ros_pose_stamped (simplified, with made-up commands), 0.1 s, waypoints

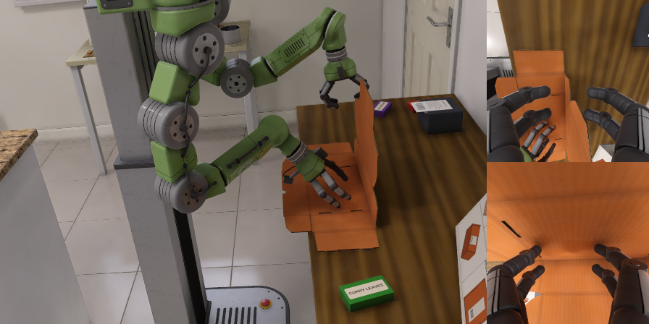R 402 -49 30, 66 -3 -75, 3 100 -1, 80, tips 18 -48 146, 18 48 146, -18 48 147, -18 -48 147. L 450 203 171, 17 0 -99, 99 -1 17, 48, tips 19 33 131, 18 -32 131, -18 -32 131, -18 32 131. Base. Camera 295 -1319 849, -10 87 -49, 99 6 -11
right_pose: {position: {x: 0.4017, y: -0.0489, z: 0.0296}, orientation: {x: 0.013, y: 0.935, z: -0.012, w: 0.355}}
right_gripper: {position: 0.0803}
right_thumb: {thumb_x: 0.0182, thumb_y: -0.0480, thumb_z: 0.1463}
right_index: {index_x: 0.0184, index_y: 0.0483, index_z: 0.1464}
right_middle: {middle_x: -0.0184, middle_y: 0.0478, middle_z: 0.1469}
right_ring: {ring_x: -0.0184, ring_y: -0.0475, ring_z: 0.1469}
left_pose: {position: {x: 0.4496, y: 0.2034, z: 0.1711}, orientation: {x: 0.708, y: 0.701, z: 0.061, w: 0.061}}
left_gripper: {position: 0.0482}
left_thumb: {thumb_x: 0.0185, thumb_y: 0.0325, thumb_z: 0.1308}
left_index: {index_x: 0.0184, index_y: -0.0317, index_z: 0.1309}
left_middle: {middle_x: -0.0184, middle_y: -0.0318, middle_z: 0.1309}
left_ring: {ring_x: -0.0184, ring_y: 0.0317, ring_z: 0.1311}
base: {forward: 0.0000, left: 0.0000, turn_left: 0.000}

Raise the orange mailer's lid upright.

right_pose: {position: {x: 0.3989, y: -0.0513, z: 0.0195}, orientation: {x: 0.008, y: 0.936, z: -0.029, w: 0.351}}
right_gripper: {position: 0.0906}
right_thumb: {thumb_x: 0.0184, thumb_y: -0.0479, thumb_z: 0.1470}
right_index: {index_x: 0.0184, index_y: 0.0584, index_z: 0.1469}
right_middle: {middle_x: -0.0184, middle_y: 0.0488, middle_z: 0.1468}
right_ring: {ring_x: -0.0184, ring_y: -0.0486, ring_z: 0.1468}
left_pose: {position: {x: 0.3779, y: 0.1873, z: 0.1525}, orientation: {x: 0.699, y: 0.696, z: 0.116, w: 0.113}}
left_gripper: {position: 0.0480}
left_thumb: {thumb_x: 0.0185, thumb_y: 0.0316, thumb_z: 0.1317}
left_index: {index_x: 0.0184, index_y: -0.0323, index_z: 0.1308}
left_middle: {middle_x: -0.0184, middle_y: -0.0323, middle_z: 0.1308}
left_ring: {ring_x: -0.0184, ring_y: 0.0320, ring_z: 0.1308}
base: {forward: 0.0001, left: 0.0003, turn_left: 0.000}
